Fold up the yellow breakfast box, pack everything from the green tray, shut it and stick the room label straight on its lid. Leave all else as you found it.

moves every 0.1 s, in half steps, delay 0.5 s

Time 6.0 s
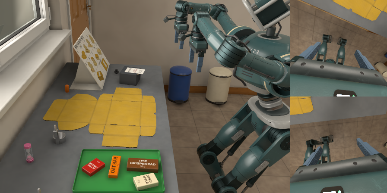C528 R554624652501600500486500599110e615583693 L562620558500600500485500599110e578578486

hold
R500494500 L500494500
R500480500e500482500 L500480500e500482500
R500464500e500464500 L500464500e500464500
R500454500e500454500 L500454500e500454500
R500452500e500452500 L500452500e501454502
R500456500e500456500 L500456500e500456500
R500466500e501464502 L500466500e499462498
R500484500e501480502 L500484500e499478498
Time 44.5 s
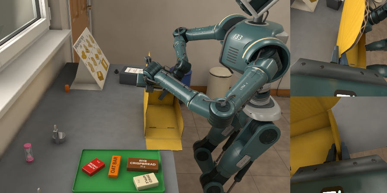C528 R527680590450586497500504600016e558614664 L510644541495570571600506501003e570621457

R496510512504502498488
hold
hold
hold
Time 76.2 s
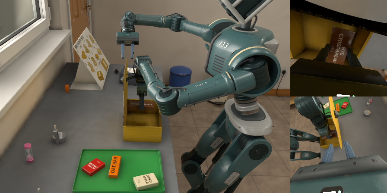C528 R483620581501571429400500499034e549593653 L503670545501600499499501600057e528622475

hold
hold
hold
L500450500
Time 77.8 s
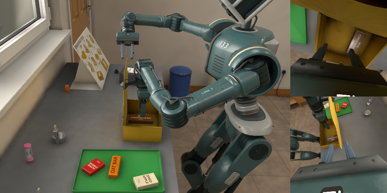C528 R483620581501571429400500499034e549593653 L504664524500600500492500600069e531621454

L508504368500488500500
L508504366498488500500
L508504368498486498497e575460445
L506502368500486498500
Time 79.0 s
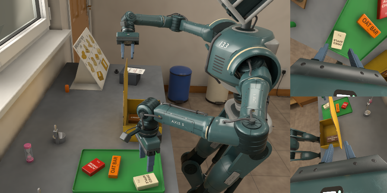C528 R483620581501571429400500499034e549593653 L509666440500600501464499593063e576607406

hold
hold
hold
L504536502
L506568502
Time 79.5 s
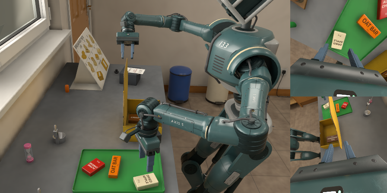C528 R483620581501571429400500499034e549593653 L509666441500600500464500593063e575607406

L504574500500502500500
L502564500500502502497
L502558502
L500550500
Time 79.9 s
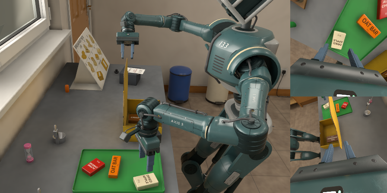C528 R483620581501571429400500499034e549593653 L509666441500600500464500593063e575607406

L500530500
hold
hold
L500498500500500500497
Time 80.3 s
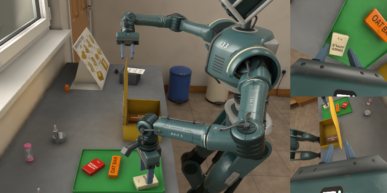C528 R483620581501571429400500499034e549593653 L510682441500600500465500594060e575611407

hold
L500500500500500500497
L500500500500500500497
L500500500500500500497
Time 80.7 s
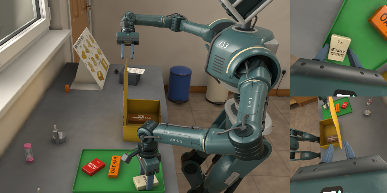C528 R483620581501571429400500499034e549593653 L510687441500600500465500594060e575613408

L500500500500500500497
L500500500500500500497
hold
L500494500
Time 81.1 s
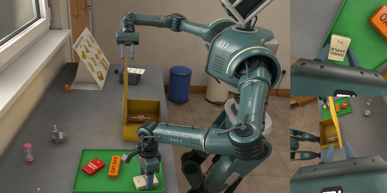C528 R483620581501571429400500499034e549593653 L510687441500600500465500594054e575613408

L500466500500500500497
L500436500
L500422500
L500424500
L500454500
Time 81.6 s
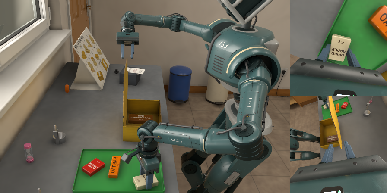C528 R483620581501571429400500499034e549593653 L510687441500600500465500594051e575613408

L500484498
hold
hold
L498472524500502500500
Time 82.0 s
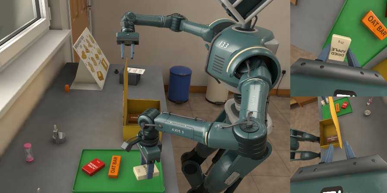C528 R483620581501571429400500499034e549593653 L510676441499600500465500594051e576609406

L495448552500506500500e470494510
L493460590500512500500
L490486620500516498500
L490498634500516498500
L490500634500516500500
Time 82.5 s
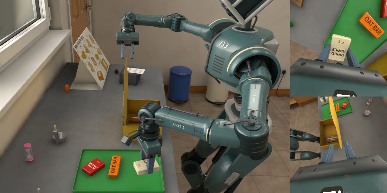C528 R483620581501571429400500499034e549593653 L510670441500600500465500594051e576608406

L490500634500518502500
L488500636500518500500e415522583
L488500636500516500500
L488500634500516500500
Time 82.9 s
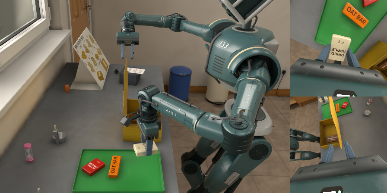C528 R483620581501571429400500499034e549593653 L508662459500600500472500596051e566610411

L490504632502518500500
L492512622502516500500
L493540580502510500500
L496570536
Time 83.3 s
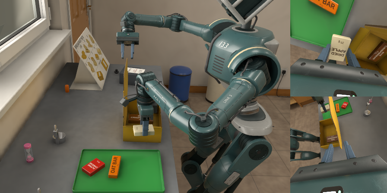C528 R483620581501571429400500499034e549593653 L506662489500600500485500599051e547617427

L498592508
L500594502e516532502
L502572500
L500544500500500502512
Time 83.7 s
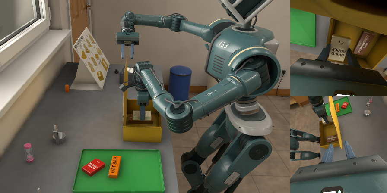C528 R483620581501571429400500499034e549593653 L504663517500600500497500600051e533620449

L500522498
hold
hold
hold
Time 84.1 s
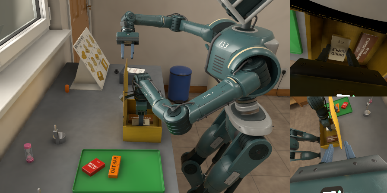C528 R483620581501571429400500499034e549593653 L503681522501600500499500600051e535628454

hold
hold
hold
hold
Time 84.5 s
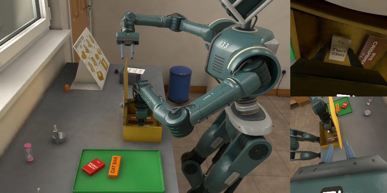C528 R483620581501571429400500499034e549593653 L504688522500600500499500600063e536630454

hold
L498444500
L500392496
L500386478500496500500
L503412452498492502503
L503450408498484504500
L504484370498476504503e551480395
L506502352496474504500e569480387
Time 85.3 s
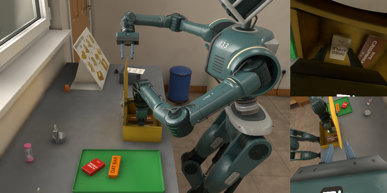C528 R483620581501571429400500499034e549593653 L503683522500600500499500600063e535628454

L506504350496472504500e581478395
L504504352496472504500e587474405
L500504356496474506504
L486504372496474506500
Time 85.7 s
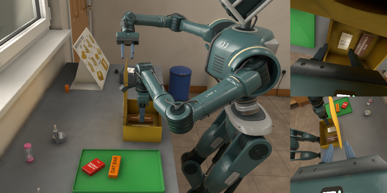C528 R483620581501571429400500499034e549593653 L504664514498600500495500600066e536621444

L467502394496472506500
L441502427496468506500
L415502455496462508500
L386504487496460508500
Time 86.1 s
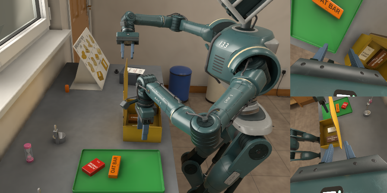C528 R483620581501571429400500499034e549593653 L505664478495600497472502596066e553616421

L368502510496458510500e407510575
L364502524494460510500e401502593
L370500526494464508500e407496605
L410500521496476506500e437492579
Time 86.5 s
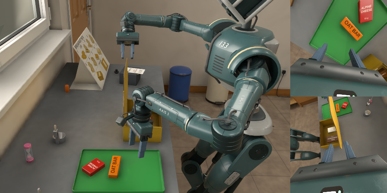C528 R483620581501571429400500499034e549593653 L500665456492599493455502589070e562612413

L460500512498490504500
hold
L500498502500500502500
L500500502
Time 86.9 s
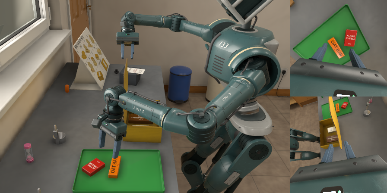C528 R483620581501571429400500499034e549593653 L471666454489598486427501569070e545614428

hold
hold
hold
L498502502
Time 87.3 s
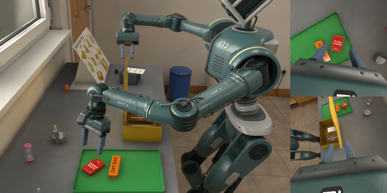C528 R483620581501571429400500499034e549593653 L460666457488598483420501560070e536613438

hold
L500500500
hold
hold
L502534500500502500500
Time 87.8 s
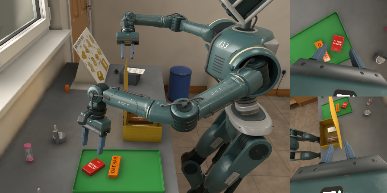C528 R483620581501571429400500499034e549593653 L460666457488598483420500560070e536613438

L502568500500502500497
L502574500500502500500
L502564500500502500497
L502558502
L500550500500500500497
L500530500
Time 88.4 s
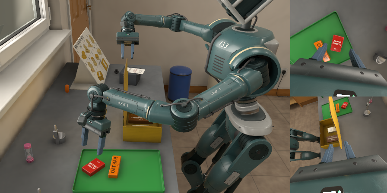C528 R483620581501571429400500499034e549593653 L460668457488598484420500561070e536614439

hold
hold
L500500500500500500497
hold
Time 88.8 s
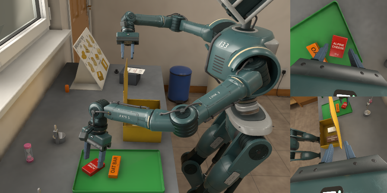C528 R483620581501571429400500499034e549593653 L460683457488598484421500562064e537621441

L500500500500500500497
hold
L500500500500500500497
hold
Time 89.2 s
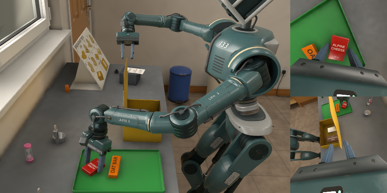C528 R483620581501571429400500499034e549593653 L460687457488598484421500562061e537622442

L500500500500500500497
hold
L500500500500500500497
hold
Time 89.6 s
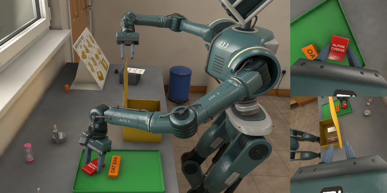C528 R483620581501571429400500499034e549593653 L460687457488598484421500562055e537622442

L500494500
L500466500
L500434498
L500418500e498464480
L500424500e496464484
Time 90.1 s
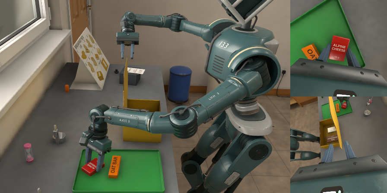C528 R483620581501571429400500499034e549593653 L460687457488598484421500562050e537622442

L500454500
L500484498500500500500
hold
L500500500
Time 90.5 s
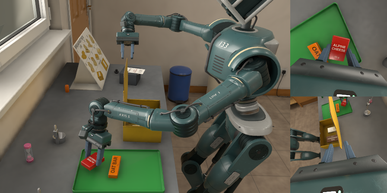C528 R483620581501571429400500499034e549593653 L460680457488598484421500562049e537620441

L504496502
L522472504500506500500
L546450507500514500500
L582460509500522500500
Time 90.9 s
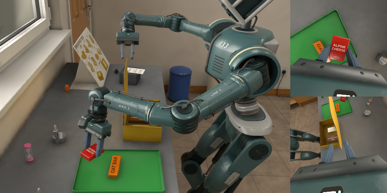C528 R483620581501571429400500499034e549593653 L460669457488598484421500562049e537615438

L614486515500530500500
L628500520500534500500e575498427
L628502528500536498500
L613502541500536498500
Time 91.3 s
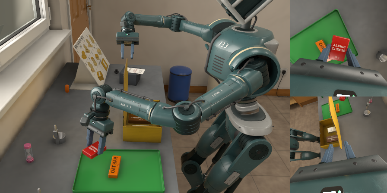C528 R483620581501571429400500499034e549593653 L463665458487598484423500564049e538614436

L593502559500536498500
L567502579500530498500
L543502595500524498500
L521500610500522498500
